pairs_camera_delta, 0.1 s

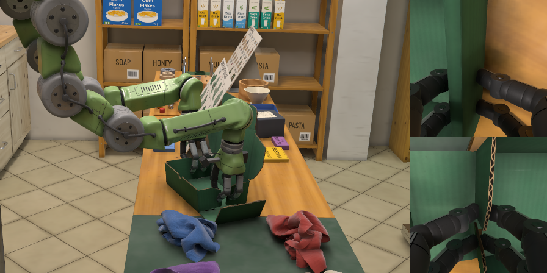R 54 166 1699, -11 88 45, -45 -45 77, 0, tips 18 -4 146, 18 8 146, -18 6 146, -18 -6 145. L -31 100 1912, 9 99 10, -45 -5 89, 4, tips 18 3 141, 18 -16 144, -18 -17 144, -18 3 142. Base. Camera 1592, 3 -94 -33

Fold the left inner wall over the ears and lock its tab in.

R: position x=+1 y=+3 z=+1 rotation rx=+0.1 ry=+0.0 rz=+0.1 thumb thumb_x=+0 thumb_y=+29 thumb_z=-20 index index_x=+0 index_y=-42 index_z=-33 middle middle_x=+0 middle_y=-40 middle_z=-31 ring ring_x=+0 ring_y=+39 ring_z=-29 | L: position x=+1 y=+4 z=-1 rotation rx=-0.1 ry=-0.1 rz=+0.3 grip=-4 thumb thumb_x=+0 thumb_y=+0 thumb_z=+0 index index_x=+0 index_y=+1 index_z=+0 middle middle_x=+0 middle_y=+1 middle_z=+0 ring ring_x=+0 ring_y=-1 ring_z=+0 | base forward=+0 left=+0 turn_left=+0.0
